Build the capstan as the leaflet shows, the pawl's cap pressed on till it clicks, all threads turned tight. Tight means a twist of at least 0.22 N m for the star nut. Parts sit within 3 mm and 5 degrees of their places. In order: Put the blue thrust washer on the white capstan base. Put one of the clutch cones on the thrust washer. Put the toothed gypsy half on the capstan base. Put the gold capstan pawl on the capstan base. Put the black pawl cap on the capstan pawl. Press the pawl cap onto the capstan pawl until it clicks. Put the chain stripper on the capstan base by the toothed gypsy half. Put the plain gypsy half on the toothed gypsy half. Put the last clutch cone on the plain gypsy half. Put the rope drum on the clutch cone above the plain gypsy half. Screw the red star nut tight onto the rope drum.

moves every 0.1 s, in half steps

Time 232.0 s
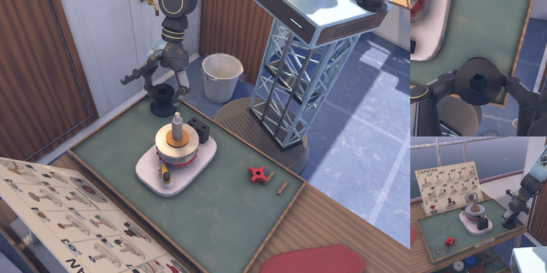C552 R475656412483594470413500549055t500459676i530623658m500537678r470625657e497485479

Rm500499500
Rt500508498i500499500m500488497r500497503
Rt500516497i500496503m500477494r500493506
Rt500522494i500493506m500469490r500493506
Rt500520495i500493505r500492506
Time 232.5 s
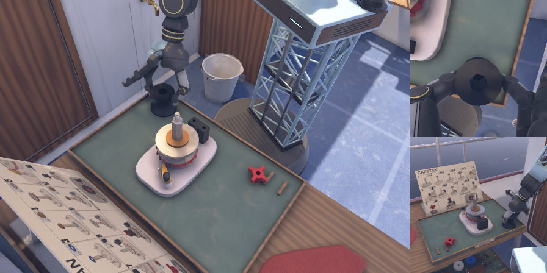C552 R475656412483594470413500549050t500462675i530616665m500535678r470619662e497485479

R500498500t500520495i500495504m500469490r500492506
R500494500i500495503m500468490r500492506
R500486500i500494504r500492505
R500474500r500492505
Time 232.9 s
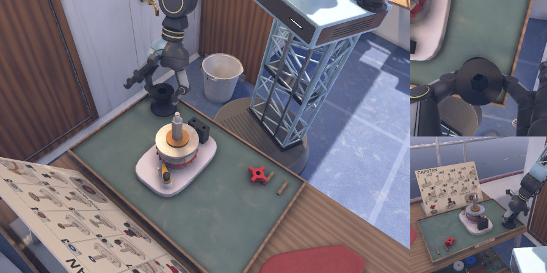C552 R475655412483594470413500549050t500463675i530609669m500536678r470610669e498484478

R502456497i500494504r500493505
R504444491r500492504
R506434485500498500500i500497501m500467489r500496502
R505434482r500500499
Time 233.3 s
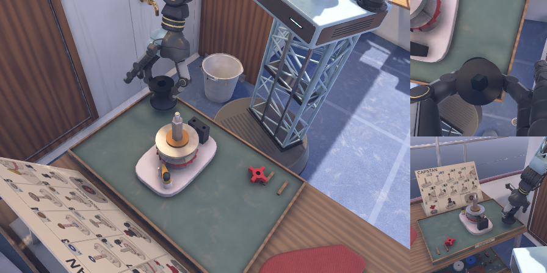C552 R475645411483594470413500549049t500463675i530603673m500536678r470600674e511475473

R505438482502498501500i500499500r500497501
R505442482502498501500i500496502e585462454
R505440482500496500500i500494503r500494503e578466471
R505426479500496500500e582466483
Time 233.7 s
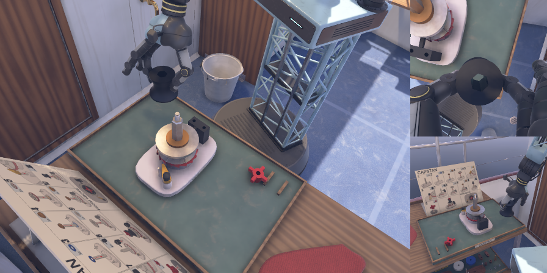C552 R476633407484594469412500547049t500463675i530600674m500536678r470598675e528466465

R506412473500496500500e587464497
R510402464502496501500i500497501r500498501e586464508
R512398457503494499500e581470512
R513402446502494501500
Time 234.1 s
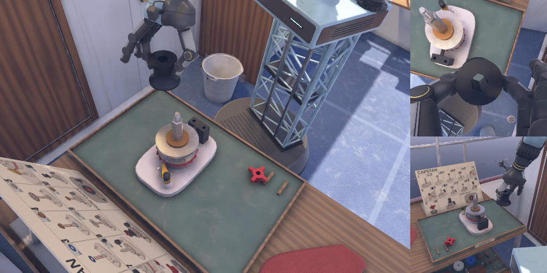C552 R478614400485594469410500544049t500463675i530595676m500536678r470595676e545459466

R518412432500494500500
R523434414500494500500
R525456400500494500500
R528480393500494500500
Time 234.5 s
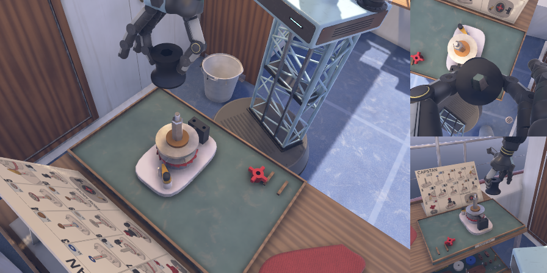C552 R482600383486594469409500541049t500463675i530595676m500536678r470595676e554457464

R527498393
R522518411500496500500
R516534438
R509530470
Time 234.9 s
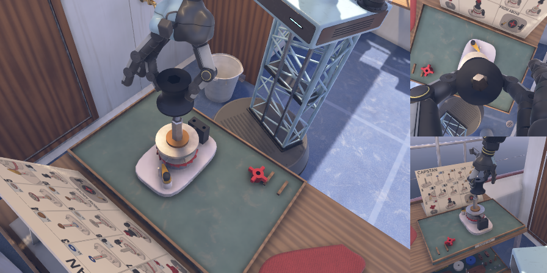C552 R487603365487594470408500538049t500463675i530595676m500536678r470595676e552461452

R504514491497500501500
hold
hold
R504500501497502505500
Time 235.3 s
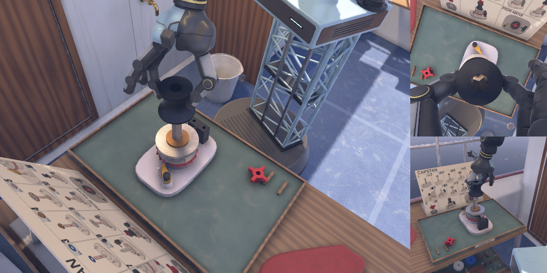C552 R488605363487594468408500538049t500463675i530595676m500536678r470595677e551462451

R510504500497502508500
R510512500498502506500
R504518498
R500522500
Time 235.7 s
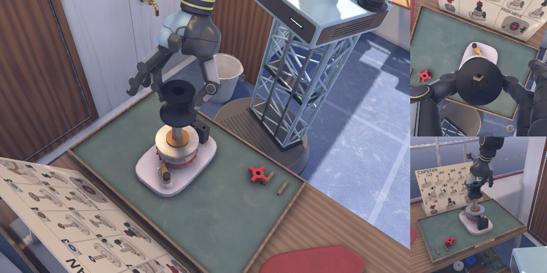C552 R489608363483593467408497539049t500463675i530595676m500536678r470595677e552463449

R501520503
R501516503
R502514501
R500514500
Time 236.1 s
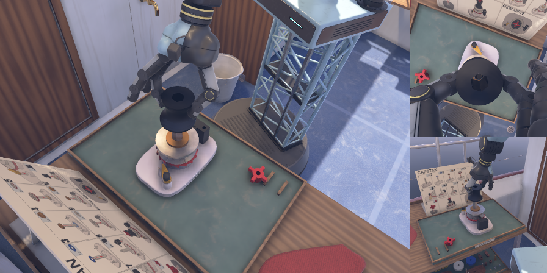C552 R489612363483593467408497540049t500463675i530595676m500536678r470595677e550464447

R502512501
R501514503
R502514501
R502508501
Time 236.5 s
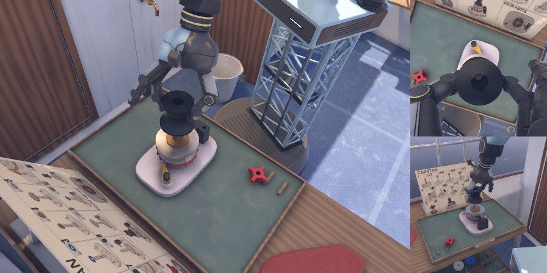C552 R489615363483593467408497539049t500463675i530595676m500536678r470595677e549465446

hold
hold
hold
R502512501
R502526501
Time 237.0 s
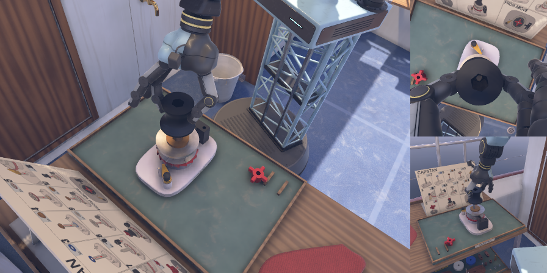C552 R489617363483593467408497539049t500463675i530595676m500536678r470595677e548466445

R502540501
R502544501
R502538501
R503532502
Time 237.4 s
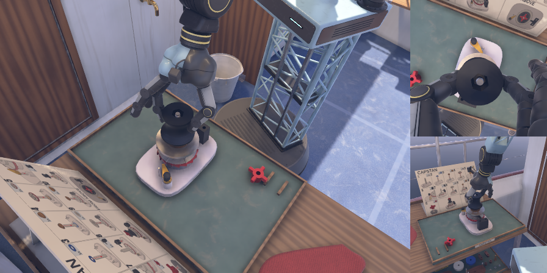C552 R489625363483593467408497539049t500463675i530595676m500536678r470595677e543469441

R503520502
R503514502t500518496m500466488
hold
hold
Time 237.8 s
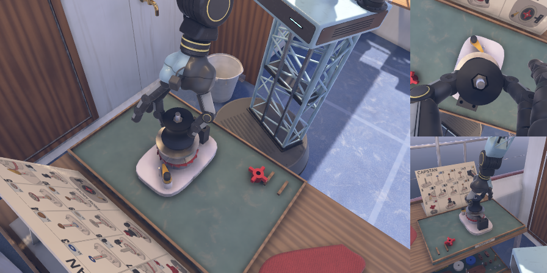C552 R489629363483593467408497539049t500463675i530595676m500536678r470595677e541471440

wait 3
R502500501t500509498m500482495
R502500501499498502500t500501500m500499500
Rt500499500m500501500
R501500503500500500500
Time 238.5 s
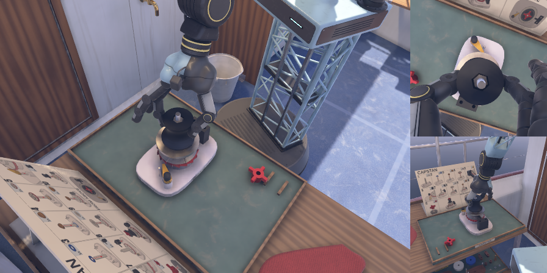C552 R489629363483593467408496539053t500462675i530595676m500538679r470595677e541471440

R501498506t500499500
R504494512t500498500m500500499
R509488523t500495500i500502499m500504500r500502499
R513480533t500490500i500515492m500508499r500515491
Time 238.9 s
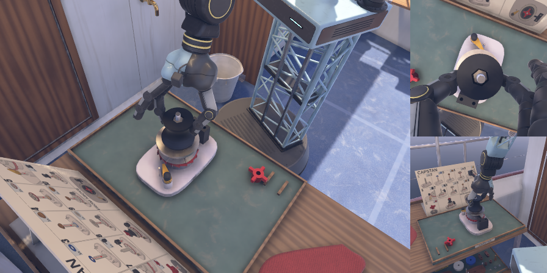C552 R490628365483593467408497539056t500460675i530595676m500539678r470595676e541470442

R519470547t500488500i500520489m500510500r500517491
R521456554t500488501i500520488m500511500r500516490
R520440552i500516489r500515489
R517432543t500495500i500510492m500504500r500513490
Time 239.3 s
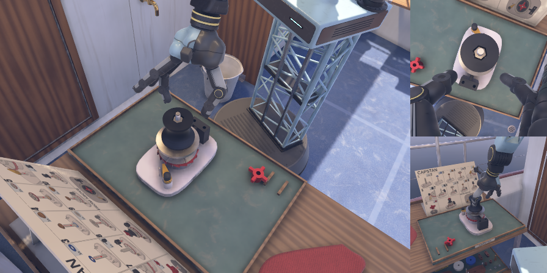C552 R494619375483593467408497539080t500448676i530618663m500551678r470614665e548463453

R510454524i500506495
R504482508i500504496r500505496
R498500499i500502498
Ri500502498
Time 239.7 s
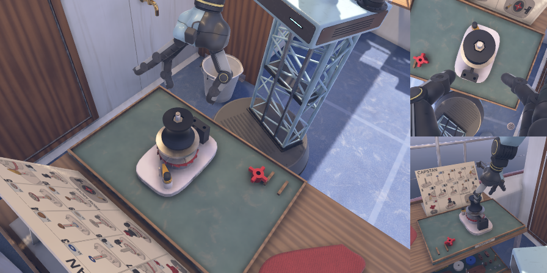C552 R495614378483593467408497539083t500445676i530622660m500552678r470625657e552460458

R503500499500502500500t500502500m500498500
R520514489503508499500t500506500m500495500
R537528477504516498500t500509500m500491500e521510456
R546536471507520497500t500511500m500489500e526516445
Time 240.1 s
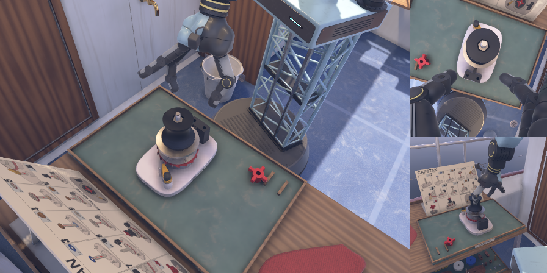C552 R499616376482593469410497544075t500450676i530622660m500548678r470625657e555460453

R542534473508524496500t500512500m500489500e531518441
R541532475508524496500t500511500m500489500e536518440
R545532473509528494500t500505499i500502498m500491498r500499501e536520440
R546536471510534492500t500501500i500503497m500499500r500500499e539526437
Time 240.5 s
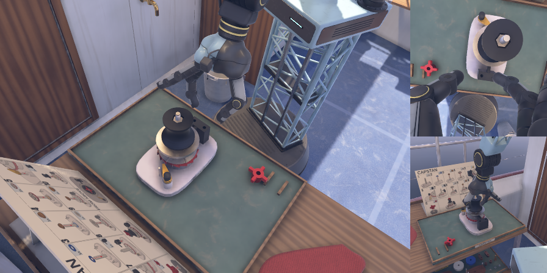C552 R508623371481596478419498559050t500461676i530622660m500535678r470625657e561464442

R548538470508538491500t500502500m500499500
R548538470508538491500t500504500i500503497m500495500r500500499
R546536471507536490500t500511498i500499500m500483496r500499501
R545536473508536488500t500502500i500504497m500500501r500505496
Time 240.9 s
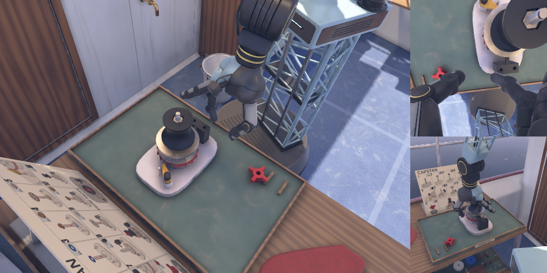C552 R517631365483598488438498578040t500465675i530620661m500529677r470619662e569470429

R545536473508538488500m500505501r500505496
R546536471505538489500i500505496r500505496
R546538471503536488500i500504496
R546538471503536488500
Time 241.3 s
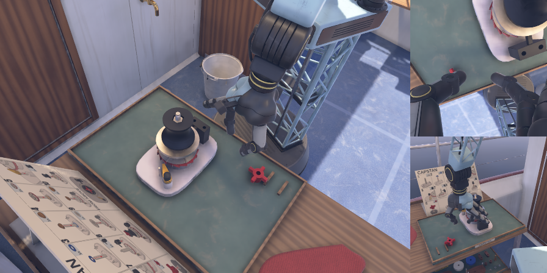C552 R527639359489599496461499592044t500465675i530623659m500533678r470623658e574477418

R550542469503536488500r500502498
R557546466502538487500i500501499
R557544466501534488500
R550540469500526490500
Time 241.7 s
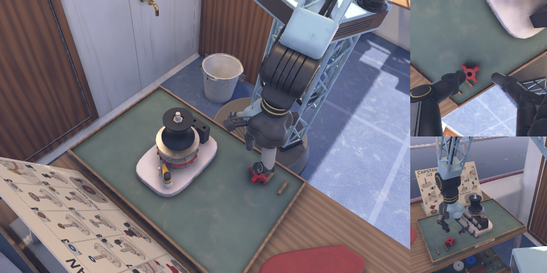C552 R538648352497600500486499599045t500465675i530625657m500533678r470623659e578485409

R536528479500516493500
R517514490
hold
hold
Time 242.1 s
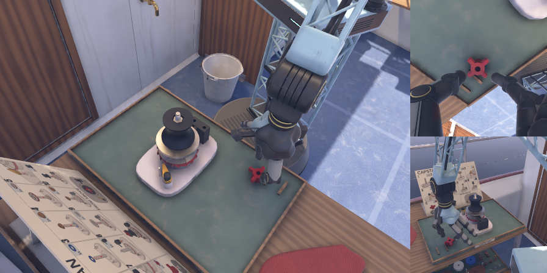C552 R543652349500600501493499600045t500465675i530625657m500533678r470623659e579488406

hold
hold
R494502498
R489508495
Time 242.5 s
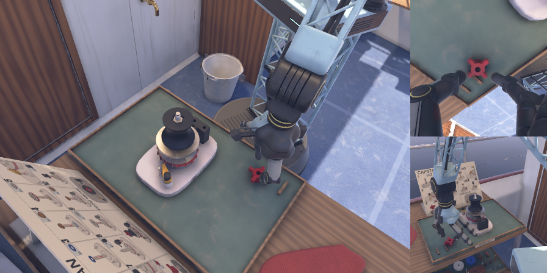C552 R543652349500600500493500600045t500465675i530625657m500533678r470623659e578488406

R491516496
R496522499
R499524502
R500526500
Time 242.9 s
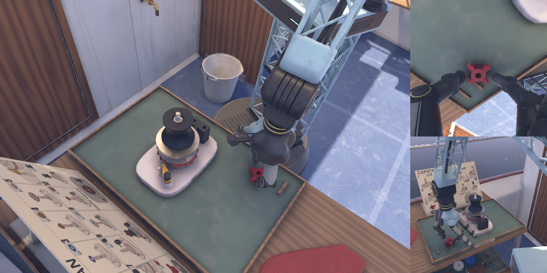C552 R541656349500600500493500600045t500465675i530625657m500533678r470623659e577491403

R500522500
R500514500
R499508502
R500504500
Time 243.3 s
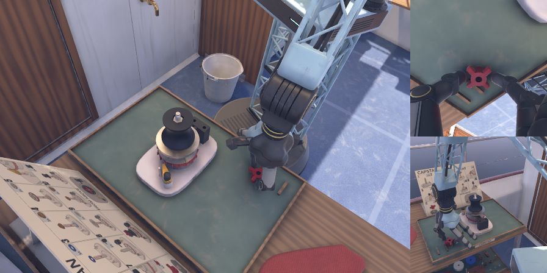C552 R541659349500600500493500600045t500465675i530625657m500533678r470623659e576493402

hold
R500500500
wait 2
Rt500503500m500497500r500502498
Rt500504500m500495500
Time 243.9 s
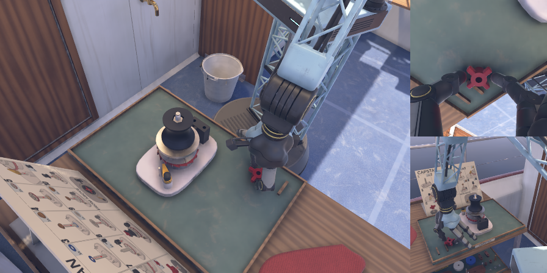C552 R542659349500600500493500600043t500466675i530625657m500532678r470623659e576493401

hold
Rt500504500m500495500
Rt500504500m500495500
hold
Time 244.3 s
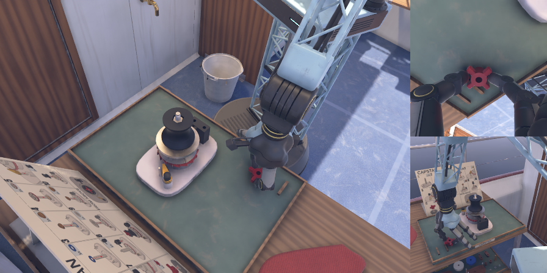C552 R541659349500600500493500600032t500471675i530625657m500526678r470622659e576493401

Rt500504500m500495500
Rt500504500m500495500
Rm500501500
Rt500501500m500496499r500502498
Rt500507498i500495505m500486495r500499500
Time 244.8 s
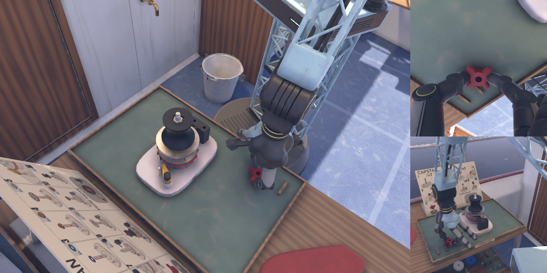C552 R541659349500600500493500600027t500473676i530625657m500524678r470622660e576493401

Rt500513495i500493506m500477491r500496503
R500496500t500516494i500493506m500475489r500493505
R500492500t500511496i500490508m500484494r500494505
R502484501t500506498i500493505m500490497r500496503
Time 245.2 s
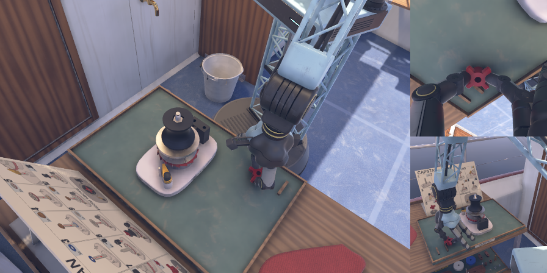C552 R542658349500600500493500600024t500474675i530613667m500521677r470610669e576493402

R499474502i500495504r500498501
R491448503500490500500r500498501
R479422505500478500500t500508498m500488496r500498501
R473412508500468500500t500510497m500485494r500496502
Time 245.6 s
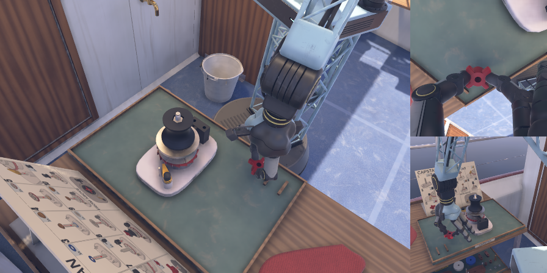C552 R539647349500600500483500599024t500474675i530608670m500522677r470608670e576487407

R471418507500462500500t500512496i500499500m500482493r500495503
R472426505500460500500t500513496m500479492r500495503
R475430505500460500500t500515494i500497501m500477490r500495503
R477436506500460500500t500517494i500494503m500474489
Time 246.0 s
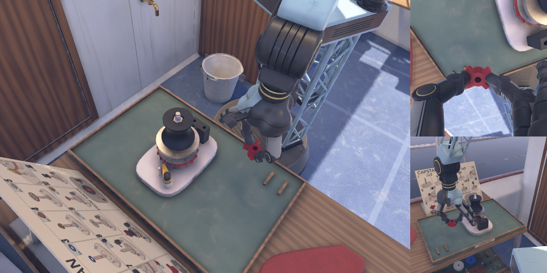C552 R534632351500600500456500590023t500475675i530606671m500521677r470602674e573478418

R477440506501462498500i500493504r500498501
R475442505501462498500i500493504
R472444505500460500500i500494503
R471448507500460500500
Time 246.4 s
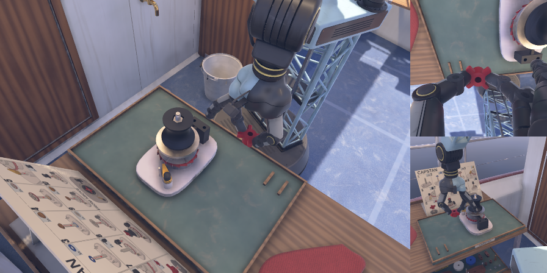C552 R528620352500600500433500574023t500475675i530598675m500521677r470600674e569473425

R470450508500460500500
R466454508500460500500i500498501r500499500
R460458509500462500500
R453466512501462498500
